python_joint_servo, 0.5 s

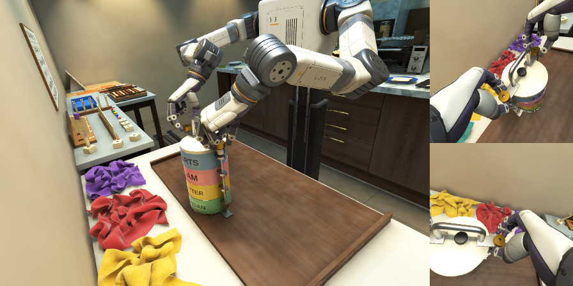R joints 77 13 -83 81 38 -81 101, 667 16 248, 12 24 -96, 89 -45 0, 25, tips 14 26 124, 24 66 125, 6 66 126, -10 42 56, -22 42 51. L joints 59 25 -33 60 72 -79 -21, 688 182 250, -18 -21 -96, -76 65 0, 25, tips 15 -27 124, 23 -68 126, 6 -66 126, -10 -43 56, -22 -42 51. Torso joints 800. Base. Camera 1019 556 488, -58 -69 -43, -73 68 -10
right.servo_j([1.338, 0.229, -1.442, 1.409, 0.662, -1.419, 1.767])
right.gripper.move(0.025)
right.move_thumb(0.014, 0.026, 0.124)
right.move_index(0.024, 0.066, 0.125)
right.move_middle(0.006, 0.066, 0.126)
right.move_ring(-0.010, 0.042, 0.056)
right.move_little(-0.022, 0.042, 0.051)
left.servo_j([1.034, 0.437, -0.577, 1.049, 1.248, -1.381, -0.360])
left.gripper.move(0.025)
left.move_thumb(0.015, -0.027, 0.124)
left.move_index(0.023, -0.068, 0.126)
left.move_middle(0.006, -0.066, 0.126)
left.move_ring(-0.010, -0.043, 0.056)
left.move_little(-0.022, -0.042, 0.051)
torso.move(0.800)
base.move(0.000, 0.000, 0.000)

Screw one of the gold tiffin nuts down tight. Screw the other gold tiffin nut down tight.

right.servo_j([1.361, 0.375, -1.435, 1.317, 1.199, -0.906, 0.711])
right.gripper.move(0.028)
right.move_thumb(0.014, 0.025, 0.124)
right.move_index(0.024, 0.067, 0.125)
right.move_middle(0.006, 0.067, 0.126)
right.move_ring(-0.010, 0.041, 0.056)
right.move_little(-0.021, 0.042, 0.051)
left.servo_j([0.855, 0.477, -0.623, 1.546, 0.527, -1.390, 0.929])
left.gripper.move(0.029)
left.move_thumb(0.015, -0.025, 0.124)
left.move_index(0.023, -0.069, 0.126)
left.move_middle(0.006, -0.068, 0.125)
left.move_ring(-0.010, -0.043, 0.055)
left.move_little(-0.021, -0.042, 0.051)
